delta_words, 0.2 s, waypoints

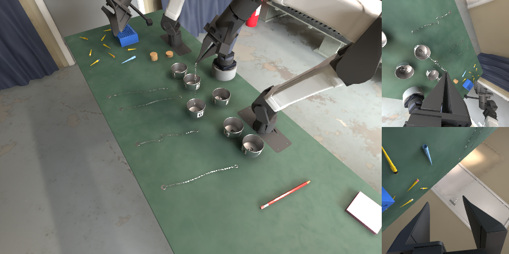R -302 482 870, -42 41 -81, 56 -58 -59, 75. L 22 370 520, -53 84 11, -77 -54 34, 2. Camera 593, 0 79 61, 100 0 0

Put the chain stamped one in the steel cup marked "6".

L right 1 down 25 tipaway 0 close 1
